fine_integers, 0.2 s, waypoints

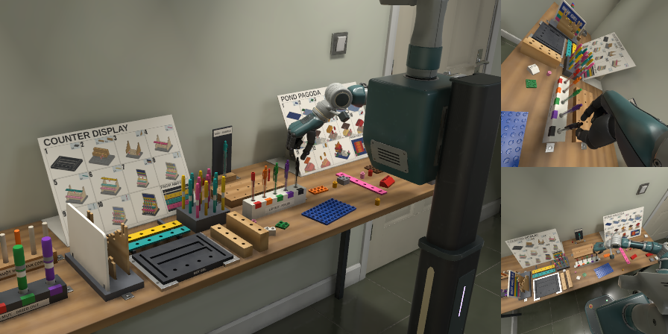R 487 -58 156, 11 1 -99, 41 91 5, 7, tips 15 31 124, 15 62 125, 7 44 74, -10 41 65, -21 39 59. Base. Camera -709 1152 785, 71 -60 -37, -64 -77 4
48681,-5812,15620,6416,29627,474,669,1450,3125,12449,1530,6189,12547,650,4400,7389,-966,4060,6540,-2146,3899,5903,0,0,0

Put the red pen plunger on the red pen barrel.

50117,-5825,17833,6390,29660,384,674,1470,3175,12448,1501,6228,12548,647,4393,7344,-967,4064,6510,-2105,3901,5830,-8,-69,-1
